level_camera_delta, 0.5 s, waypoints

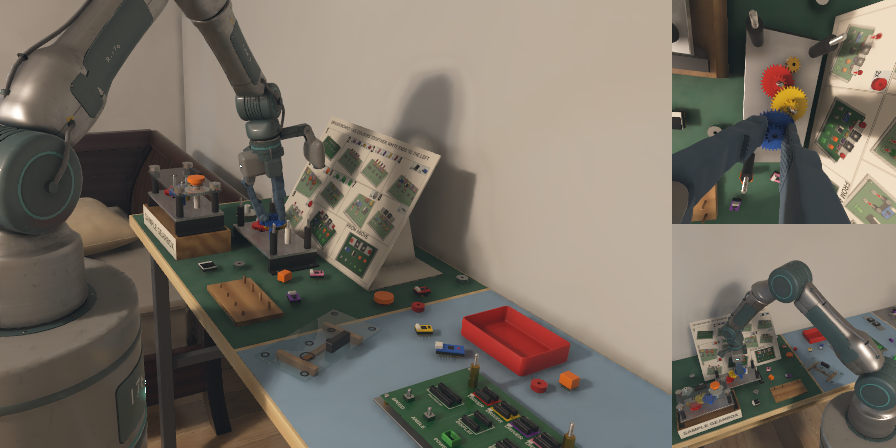R -106 468 1311, 16 99 7, 92 -17 35, 22. Base. Camera 1363, 2 35 94, 100 -5 0

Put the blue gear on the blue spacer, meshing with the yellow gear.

R500511500500500500494
